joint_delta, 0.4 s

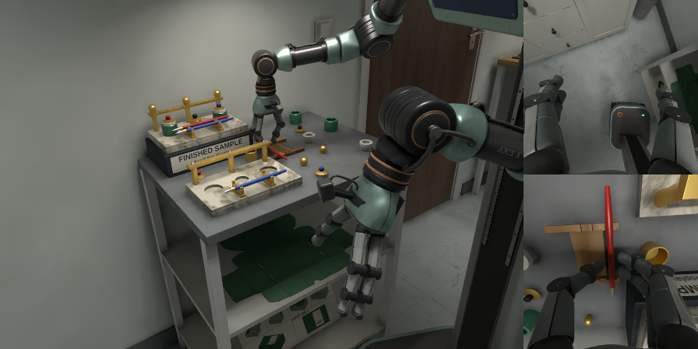R joints -3 40 87 40 -85 -25, 400 -476 47, 0 0 -100, 92 38 0, 19, tips 0 -18 146, 12 18 147, -12 17 147. L joints -13 1 125 1 -87 91, 431 240 142, 42 0 -91, 0 -100 0, 126, tips 0 75 145, 12 -74 147, -12 -74 147. Torso joints 882. Base. Camera 584 670 534, -12 -88 -46, -98 17 -6

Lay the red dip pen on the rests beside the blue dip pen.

R500489489487511495501t500500500i500500500m500500500 B500500500
